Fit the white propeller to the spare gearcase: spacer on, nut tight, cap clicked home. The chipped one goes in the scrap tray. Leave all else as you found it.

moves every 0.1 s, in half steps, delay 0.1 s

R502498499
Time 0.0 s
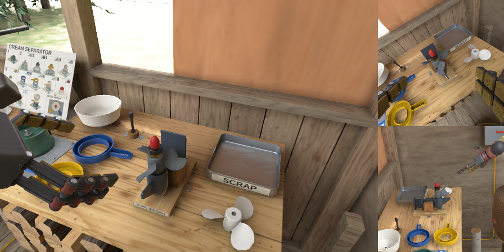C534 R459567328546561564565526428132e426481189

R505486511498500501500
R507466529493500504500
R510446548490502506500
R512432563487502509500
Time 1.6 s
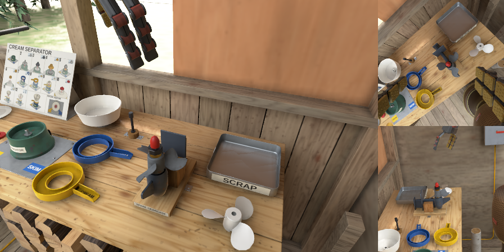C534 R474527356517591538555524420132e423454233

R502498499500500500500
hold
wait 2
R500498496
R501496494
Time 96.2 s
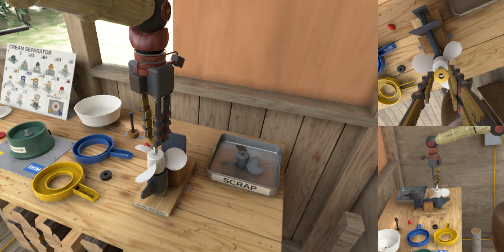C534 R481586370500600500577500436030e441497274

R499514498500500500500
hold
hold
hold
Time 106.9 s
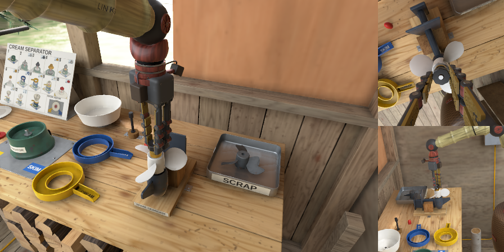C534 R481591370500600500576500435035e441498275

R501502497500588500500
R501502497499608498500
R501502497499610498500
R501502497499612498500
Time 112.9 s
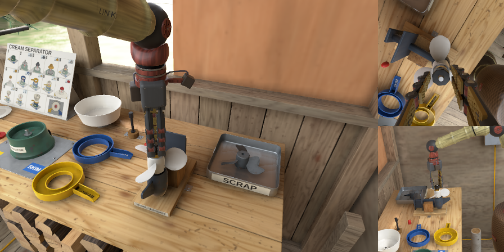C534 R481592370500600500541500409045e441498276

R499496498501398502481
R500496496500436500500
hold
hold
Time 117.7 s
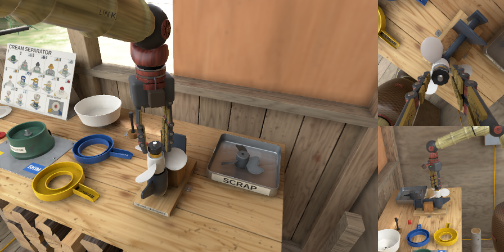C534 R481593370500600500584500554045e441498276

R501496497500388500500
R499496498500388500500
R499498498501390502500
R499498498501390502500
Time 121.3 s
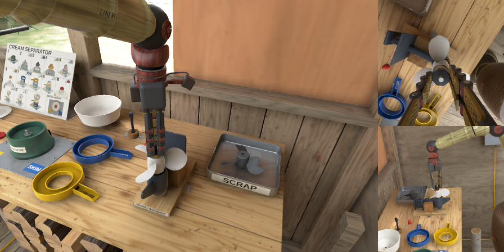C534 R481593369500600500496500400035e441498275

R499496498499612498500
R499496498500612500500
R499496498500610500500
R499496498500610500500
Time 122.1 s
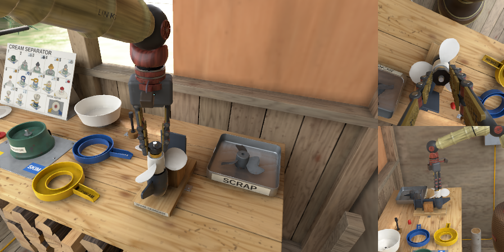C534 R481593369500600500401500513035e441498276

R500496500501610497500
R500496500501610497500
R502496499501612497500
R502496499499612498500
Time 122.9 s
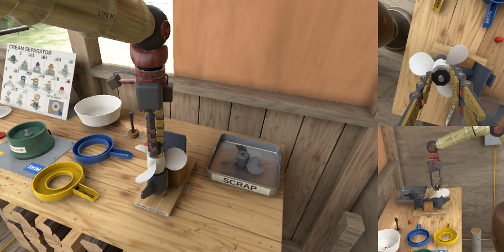C534 R481593369499600500520500598035e441498275

R503496498499612498500
R503496498499612498500
R503496498497610499500
R502496496497610499500
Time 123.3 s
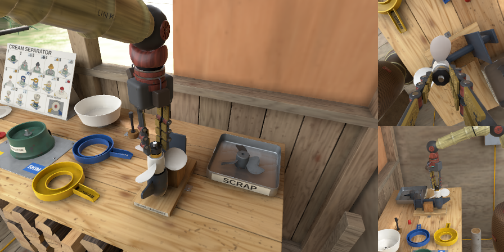C534 R481593370500600500586500551035e441498276

R502496496500612500500
R502496496500604500510
R502496496500566500500
hold
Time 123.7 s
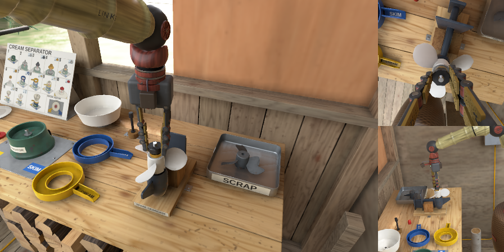C534 R481593370500600500599500488035e441498275

hold
hold
hold
hold
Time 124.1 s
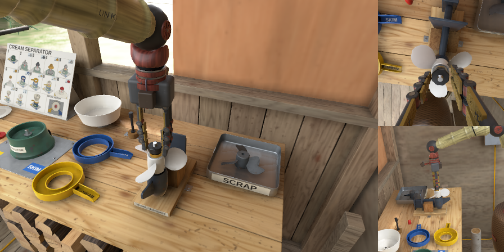C534 R481593369500600500599500483045e441498275

hold
R496498498500492500500
R498496497500454500500
R499496498500414500500
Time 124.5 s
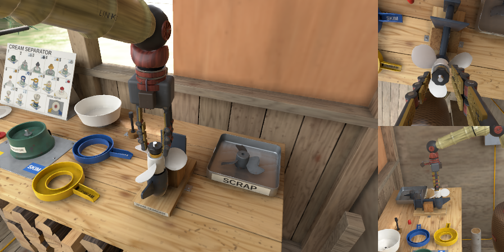C534 R481593369500600500600500497045e441498275

R499496498500394500500
R499498498500390500500
R499498498500388500500
R499498498500388500500
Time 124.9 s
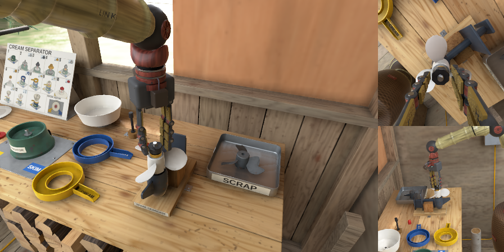C534 R481593370500600500578500563045e441498276

R499496498501388502500
R500496496501390502500
R500496496500390500500
R499498498500388500500
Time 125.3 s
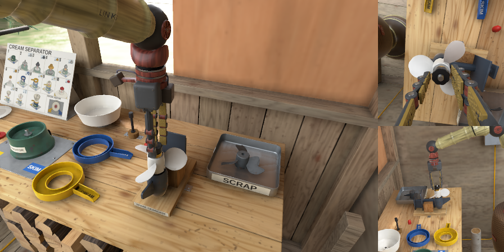C534 R481593369500600500496500600045e441498276

R499498498500388500500
R499496498501390502500
R499496498501390502500
R501496497500388500500
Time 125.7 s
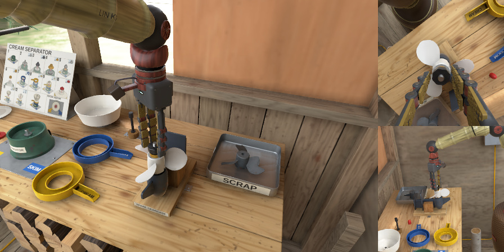C534 R481593370500600500424500565045e441498276

R501498497500388500500
R499496498500390500500
R499496498501390502500
R499496498501388502500
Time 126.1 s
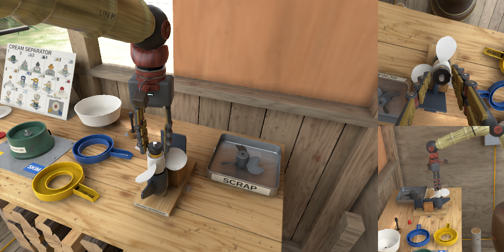C534 R481593370500600500401500488045e441498276

R499498498502388499500
R499498498502390499500
R498496497500390500500
R498496497500388500500
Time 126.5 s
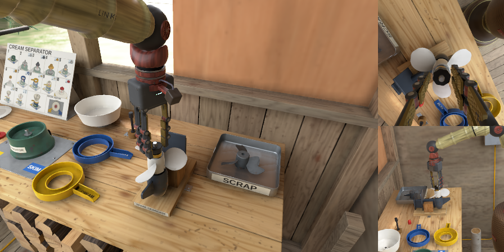C534 R481593370500600500434500425045e441498275

R499498498501388502500
R499498498501390502500
R499496498500390500500
R499496498500388500500
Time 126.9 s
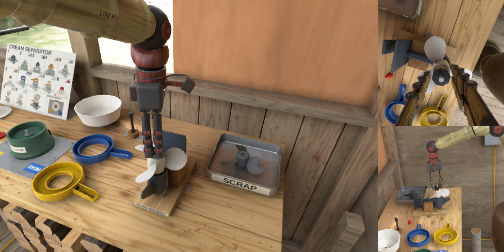C534 R481593370500600500521500402045e441498276

R499496498500388500500
R501498497501398502481
R498496497501436502500
hold
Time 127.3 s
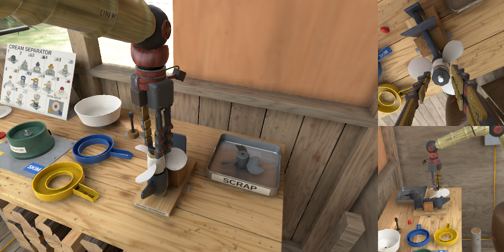C534 R481593370500600500576500435045e441498276

hold
R501498497
hold
hold
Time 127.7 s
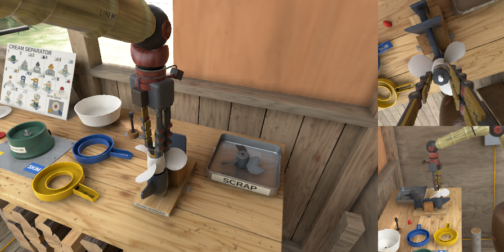C534 R481593370499600500579500438036e441498276

R501498497
hold
hold
R501498497501546497500
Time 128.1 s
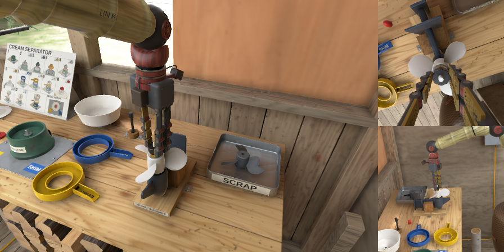C534 R481593370499600500579500438035e441498276

R501498497499592498500
R501498497500610500500
R501498497499610498500
R501498497499612498500
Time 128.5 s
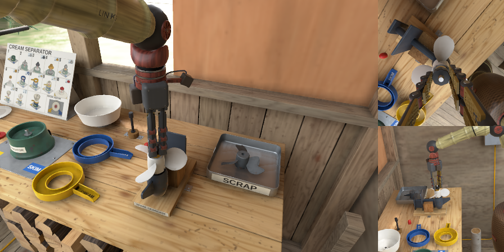C534 R481593370500600500516500401035e441498275

R501498497500612500500
R501498497500610500500
R499498498499610498500
R499498498498612501500
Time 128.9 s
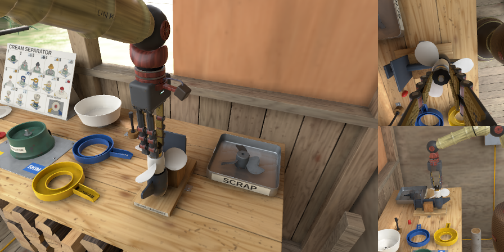C534 R481593369500600501447501415035e441498275

R499498498500612500500
R501498497500610500500
R502498499500610500500
R502498499500612500500
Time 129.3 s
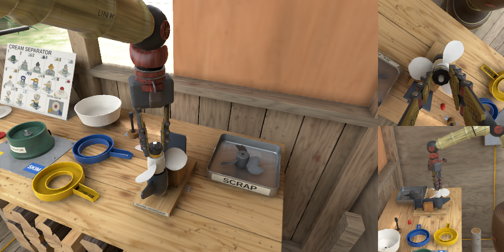C534 R481593369500600500402500481035e441498275

R502498499500612500500
R502498499500612500500
R502498499500610500500
R502498499499610498500
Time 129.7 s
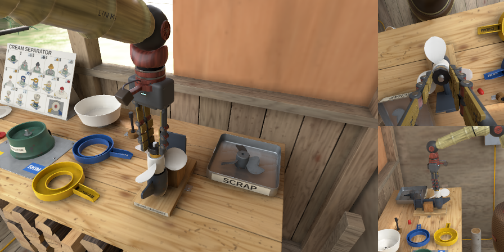C534 R481593369500600500426500568035e441498276

R502498499499612498500
R502498499499612498500
R502498499499612498500
R502498499499610498500
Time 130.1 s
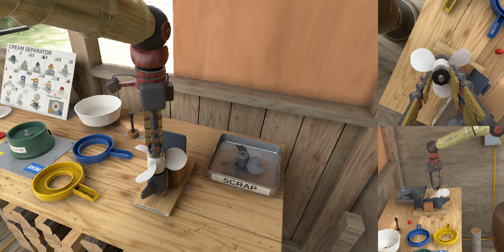C534 R481593369499600500500500600035e441498276

R502498499499610498500
R502498499497612499500
R502498499497612499500
R502498499497610499500
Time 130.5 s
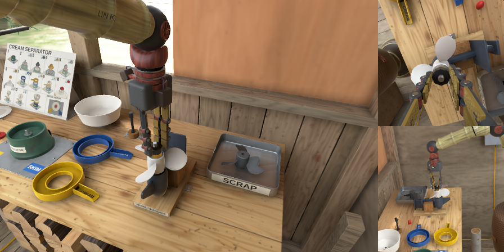C534 R481593369500600500574500568035e441498276

R502498499500610500500
R501498497500612500500
R501498497500604500510
R501498497500566500500
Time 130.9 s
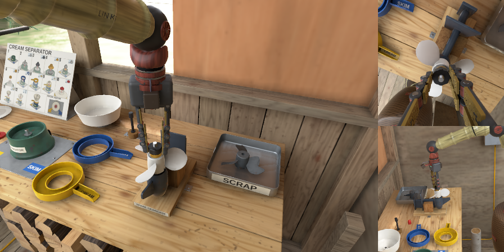C534 R481593370500600500600500494035e441498276

hold
hold
hold
R501496497500500500500
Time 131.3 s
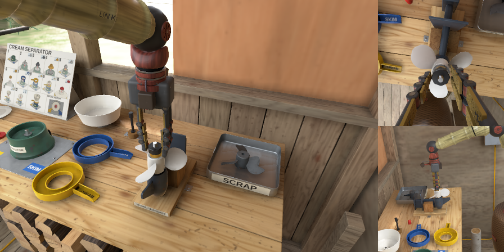C534 R481594369500600500599500483045e441498276

R499496498500492500500
R499496498500454500500
R499496498500412500500
R499496498500392500500
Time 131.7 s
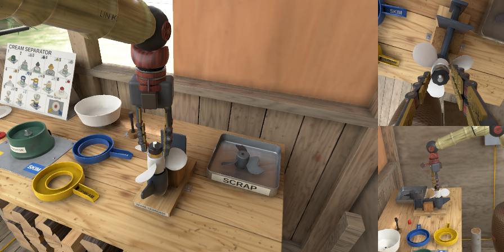C534 R481594370500600500600500506045e441498276

R499498498501390502500
R498498497501390502500
R498496497500390500500
R499496498502388499500
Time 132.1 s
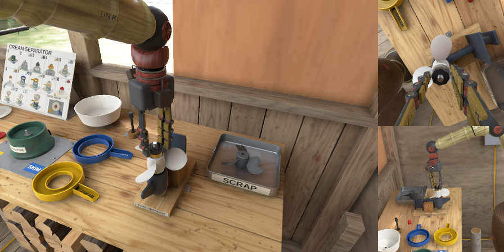C534 R481594369500600500563501577045e441498276

R499496498501388502500
R501498497500390500500
R501498497500390500500
R498496497500388500500
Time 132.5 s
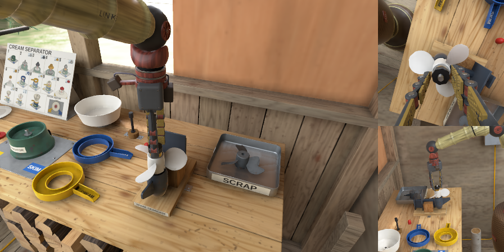C534 R481594369500600500476500597045e441498276

R499496498501388502500
R499496498501388502500
R499498498500390500500
R499496498500390500500
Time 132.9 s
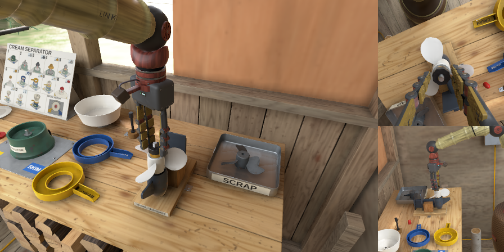C534 R481594369500600500417500556045e441498276

R499496498500388500500
R501496497500388500500
R498498497501390502500
R499498498501390502500
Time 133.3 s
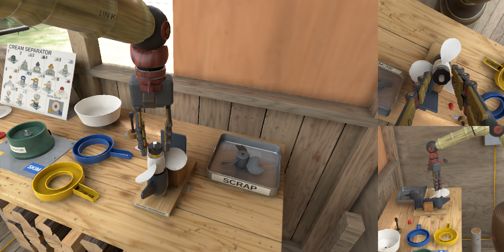C534 R481593369500600500405500467045e441498276

R499498498502388499500
R499496498502388499500
R498496497500390500500
R499496498500390500500
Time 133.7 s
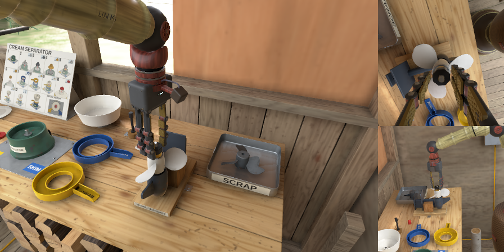C534 R481594370500600500451500413045e441498275

R499498498501388502500
R499496498501388502500
R501496497500390500500
R501496497500390500500
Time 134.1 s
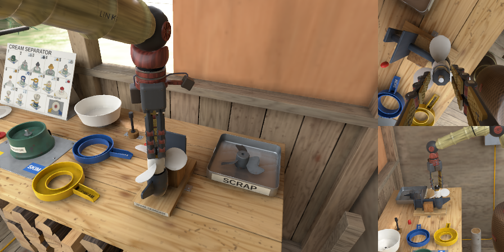C534 R481593370500600500540500409045e441498276

R499498498500396500481
R499498498501436502500
hold
R498496497502498499500
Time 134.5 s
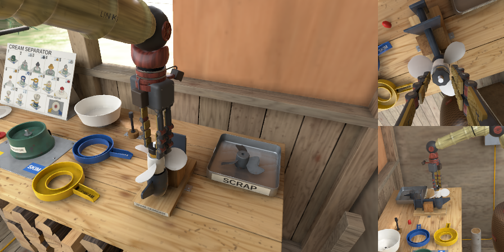C534 R481594370499600500579500438042e441498276

hold
hold
hold
hold
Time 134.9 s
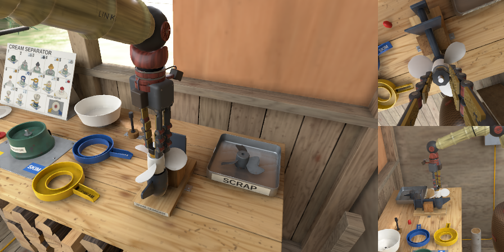C534 R481594370500600501579500438036e441498275

R500496496498546501500
R500496496498592501500
R498496497500610500500
R498496497499612498500
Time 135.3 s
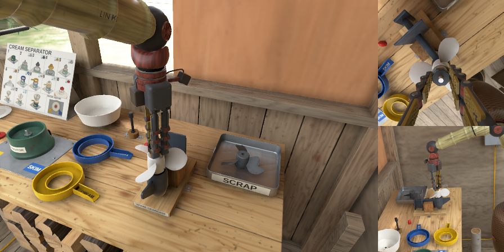C534 R481594370500600501536501407036e441498275

R499496498497612499500
R499496498500612500500
R499496498500610500500
R499496498498610501500
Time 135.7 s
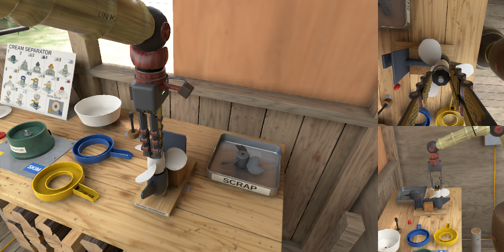C534 R481594369500600501465501406036e441498275

R499496498498612501500
R500496500498612501500
R500496500500610500500
R500496500500610500500
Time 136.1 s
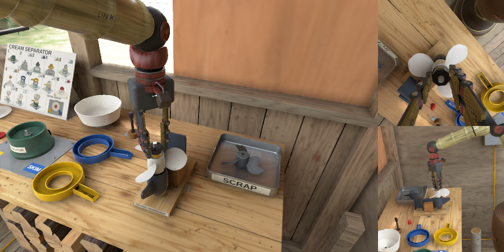C534 R481594369500600500404500471036e441498276

R500496500500612500500
R500496500500612500500
R500496500500612500500
R502496499500612500500
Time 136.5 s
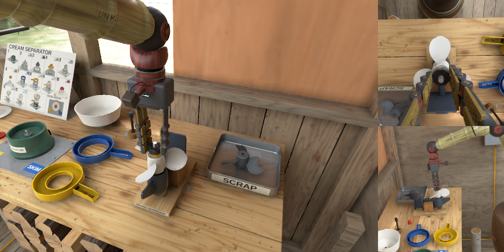C534 R481594369500600499414500551036e441498276

R502496499501610497500
R502496499501610497500
R502496499499612498500
R502496499499612498500
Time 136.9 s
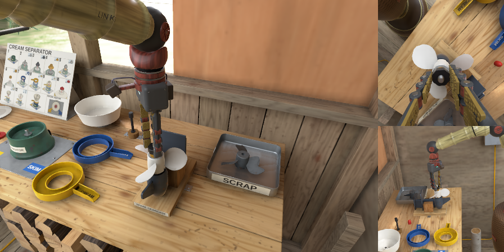C534 R481594369500600500480500598036e441498276

R503496498499612498500
R503496498499610498500
R503496498499610498500
R503496498499612498500
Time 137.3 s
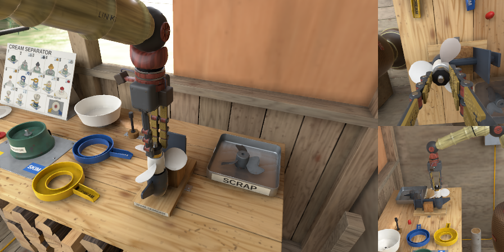C534 R481594370500600500558500582035e441498276

R502496496500612500500
R502496496500612500500
R502496496499610498500
R502496496499604498510
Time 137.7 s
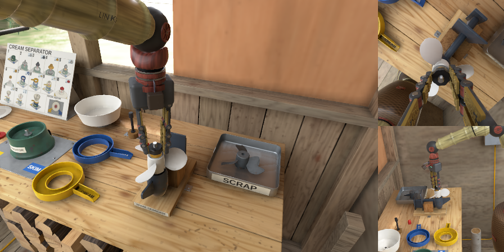C534 R481594370500600500599500513035e441498276

R502496496500566500500
R500496496500524500500
hold
R501496497
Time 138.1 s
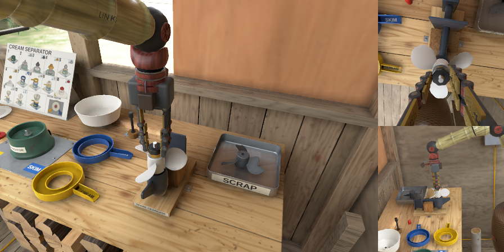C534 R481594369500600501599500483040e441498275

hold
R499498498500492500500
R499498498500460500500
R499496498500424500500
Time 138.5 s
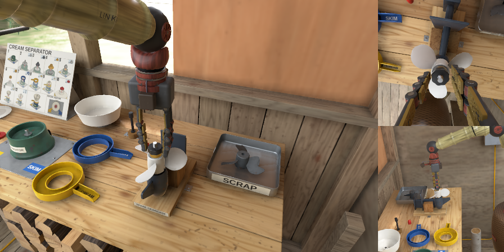C534 R481594370500600500600500495046e441498276

R499496498500404500500
R498498497500402500500
R498498497500402500500
R501496497500402500500
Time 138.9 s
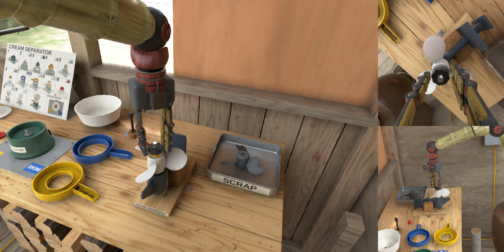C534 R481594369500600500578500562046e441498276

R501496497500402500500
R499498498501402502500
R499498498501402502500
R501496497500402500500
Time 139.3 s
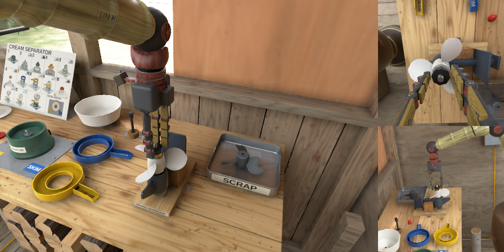C534 R481594370500600500517500599046e441498276

R501496497500402500500
R498496497500402500500
R499496498500402500500
R499496498500402500500
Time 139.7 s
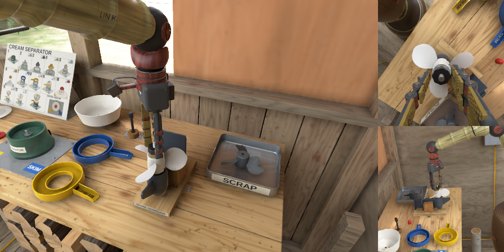C534 R481594369500600500446500584046e441498276

R499498498501402502500
R499498498501408502481
R501496497500444500500
hold
